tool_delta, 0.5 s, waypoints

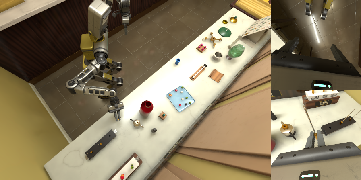R -96 967 157, 17 57 -80, -87 -30 -40, 11. L -53 781 882, 0 100 0, -9 0 100, 110. Base. Camera 1905, 3 92 38, 100 -4 0

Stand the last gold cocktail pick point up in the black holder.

R489565579492506547489 L500500500 B500500500
